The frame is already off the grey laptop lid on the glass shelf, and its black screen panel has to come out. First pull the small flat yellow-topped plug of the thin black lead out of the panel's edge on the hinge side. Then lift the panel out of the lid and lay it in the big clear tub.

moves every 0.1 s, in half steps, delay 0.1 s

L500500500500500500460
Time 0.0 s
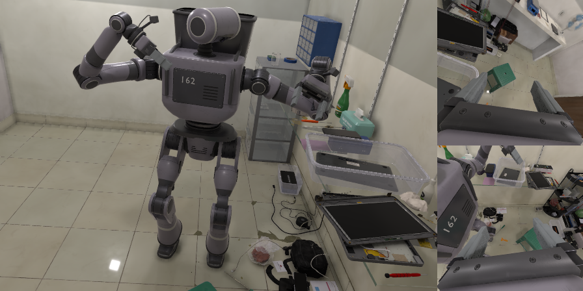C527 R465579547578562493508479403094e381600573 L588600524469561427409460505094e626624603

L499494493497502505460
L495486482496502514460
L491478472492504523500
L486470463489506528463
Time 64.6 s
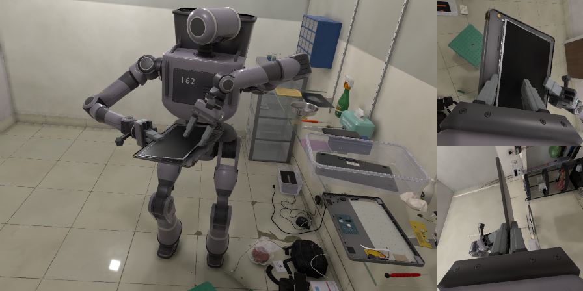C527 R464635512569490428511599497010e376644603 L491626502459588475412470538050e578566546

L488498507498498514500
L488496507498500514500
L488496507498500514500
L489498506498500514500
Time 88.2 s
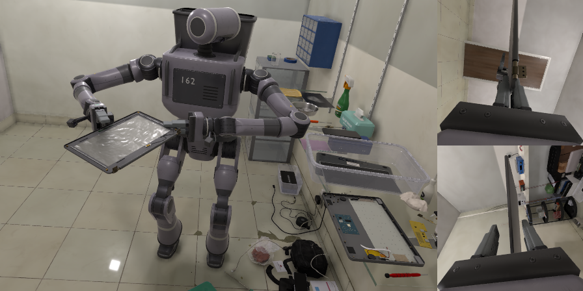C527 R422620494549497413504600498050e363622606 L466619507402501479499400499010e587621544

R469502552 L514496484497490501500
R468502558 L515498483499488502500
R471502553 L520498476496486503500
R478502538 L522498471496484503500
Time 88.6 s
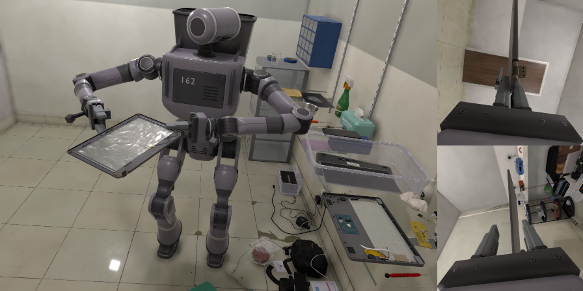C527 R416621505549497413503600499050e361623618 L469619504404500471500400500010e589616544

R488500521 L527498466497480501500
R497500507 L530496463496476500500
L536496457495474502500
L540498452495474502500
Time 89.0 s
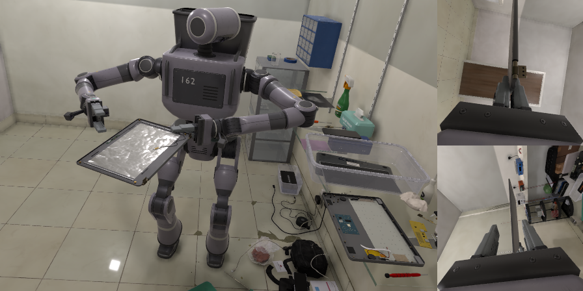C527 R414621509549497413503600499050e361624624 L475618496410499456500400502010e592609543

L544498448495470502500
L548496445495466502500
L551496442495464502500
L555496439495464502500e498486499
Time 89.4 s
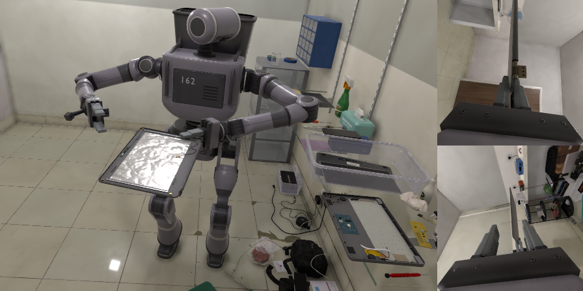C527 R414621509549497413503600499050e361624624 L485618485423497437500400505010e593604544

L558498441495464502500e496490498
L559498444494462499500
L562502447496462500500
L563500450496464500500
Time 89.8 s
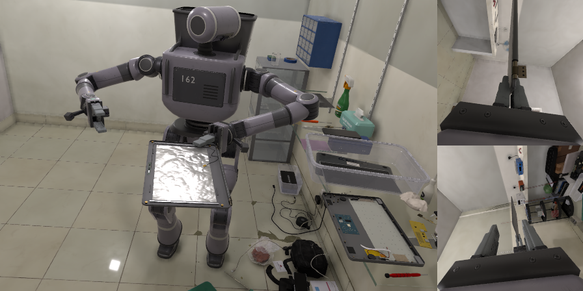C527 R414621509549497413504600499050e361624624 L497618472443495418498400508010e593602544

L568502454496462500500
L569500457496462500500e495498496
L570502460497462501500
L572500463497464501500
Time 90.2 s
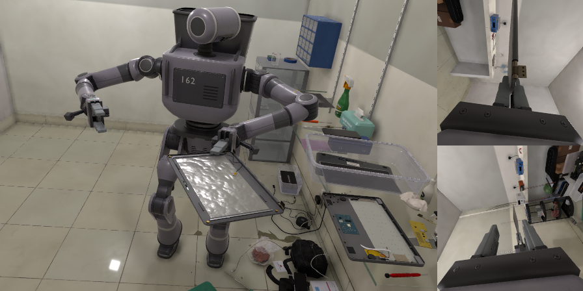C527 R414621509549497413503600499050e361624624 L512619463468493405496400508010e592602543

L577502467498464499500
L579506468498462499500
L579506473498462499500e495504497
L579508477498462499500e495502497
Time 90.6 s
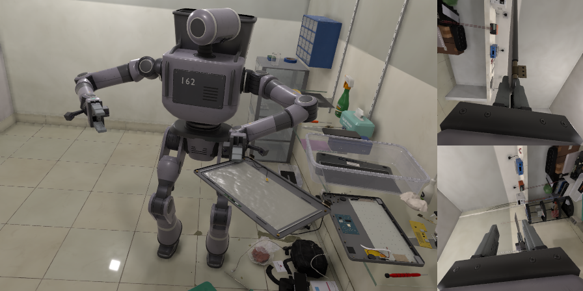C527 R414621509549497413503600499050e361624624 L528620456496493400494400507010e592604543

L583512479498462499500e495504497
L580516480500462500500
L578516484501464498500
L578518488501464498500
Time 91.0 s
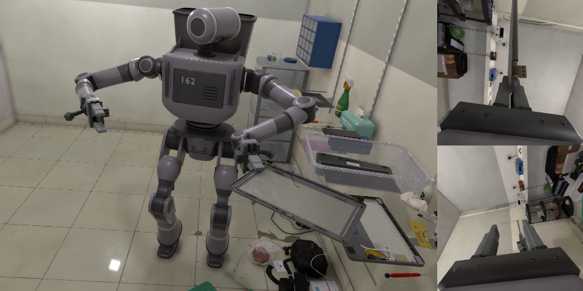C527 R414621509549497413503600499050e361624624 L545623452524494403493400504010e590605542

L579524491500462500500
L577528492500462500500
L575534495501462498500e481516493
L575536500501464498500e481516493
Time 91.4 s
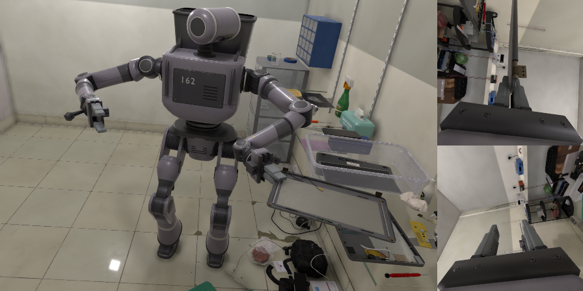C527 R414621509549497413503600499050e361624624 L562628450550495413492400501010e588609542

L573542505500464500500e476522491
L574546508500462500500
L570550511500464500500
L572548511502466501500
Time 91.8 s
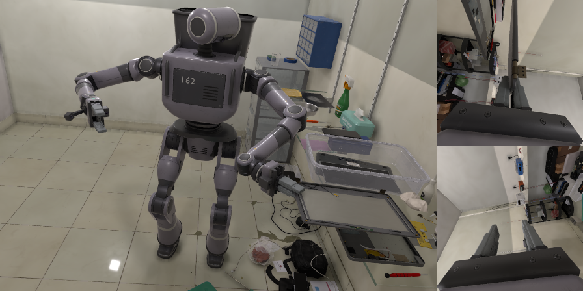C527 R414621509549497413503600499050e361624624 L577638451572496430493400498010e583613540

L571546513502472501500
L568540516500476500500
L564536519500484500500
L557530520497492501500
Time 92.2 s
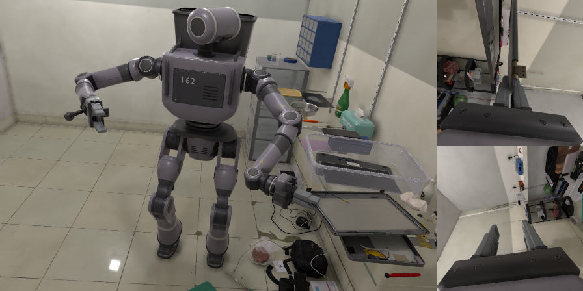C527 R414621509549497413503600499050e361624624 L590646453583498444495400496010e580619540

L548528520
L535530519497500501500
L522530515497500501500
L512530512496500503500
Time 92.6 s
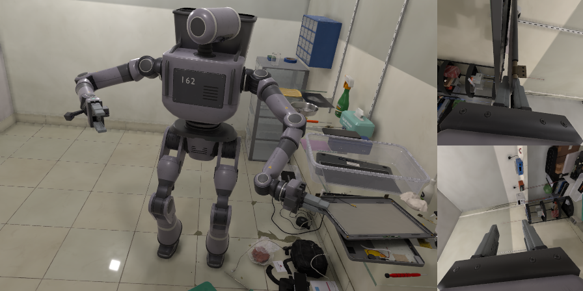C527 R414621509549497413503600499050e361624624 L601654458585499447497400498010e585622543

L507524510
L504516506497500501500
L503510504497500501500
hold
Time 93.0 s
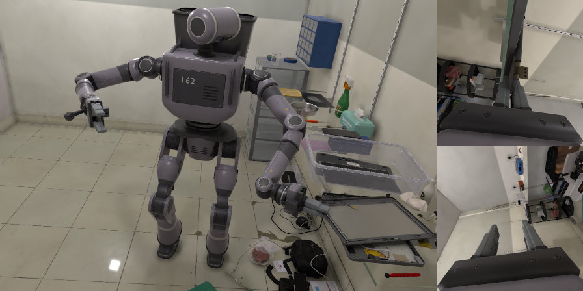C527 R414621509549497413503600499050e361624624 L603658459585499447499400500010e586624544

L500500500
hold
L500500500500500500520e497494496
L500498500
L500496500
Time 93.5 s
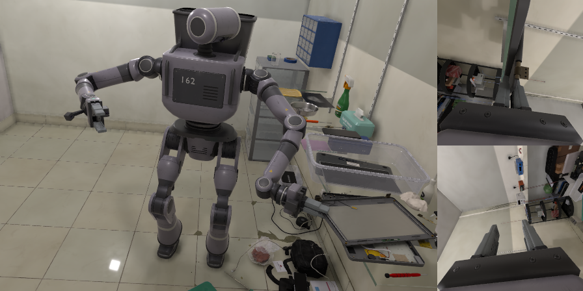C527 R414621509549497413504600499050e361624624 L603658460585500447500400500009e586624544

L500496500
hold
hold
hold
hold
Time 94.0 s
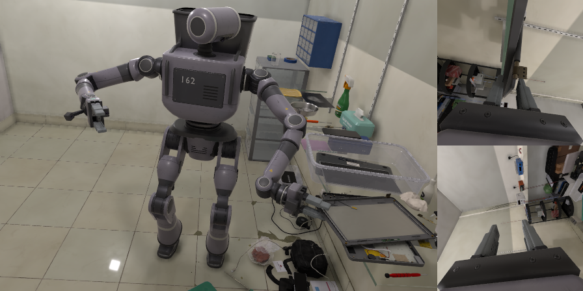C527 R414621509549497413503600499050e361624624 L603658459585499447499400500030e586623544

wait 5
L477500502500500500520
L452498504
L429492506
L421482508
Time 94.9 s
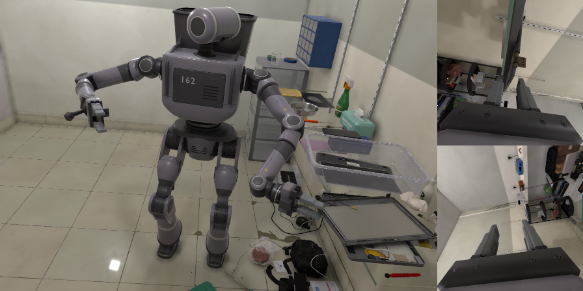C527 R414621509549497413503600499050e361624624 L598658460585500447499400500030e584624543

L420472505
L430464503
L445466501e474482486
L461472499
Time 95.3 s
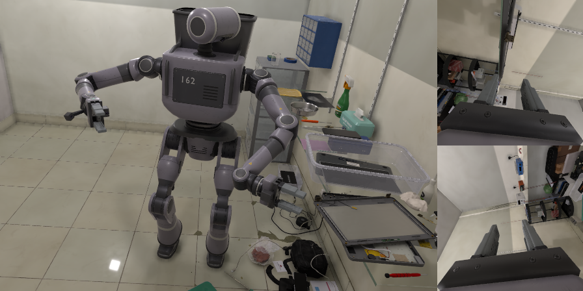C527 R414621509549497413503600498050e361624624 L581652461585500447500400500050e577623541

L478484499
hold
hold
hold
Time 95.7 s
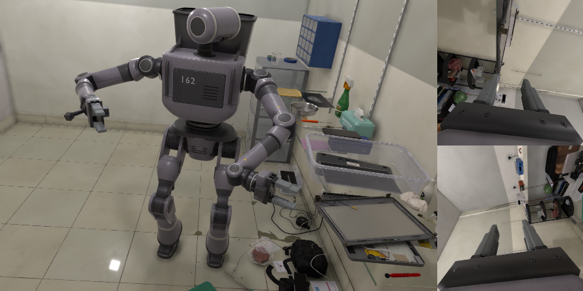C527 R414621509549497413503600499050e361624624 L577649461585500447500400500050e574621539

hold
hold
hold
hold
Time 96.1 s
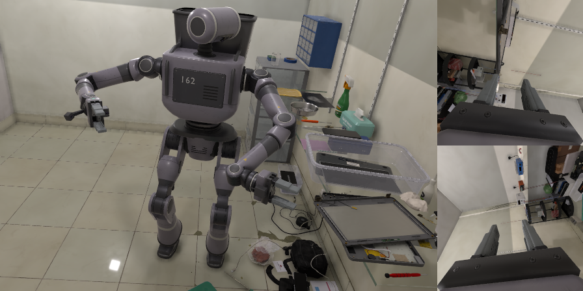C527 R414621509549497413503600499050e361624624 L577649461585500447500400500050e574621539

hold
hold
hold
hold
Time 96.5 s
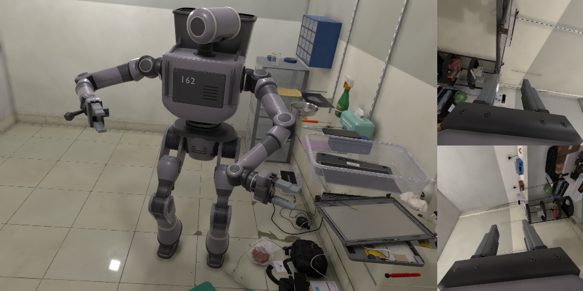C527 R414621509549497413503600499050e361624624 L577649461585500447499400500050e574621539

done
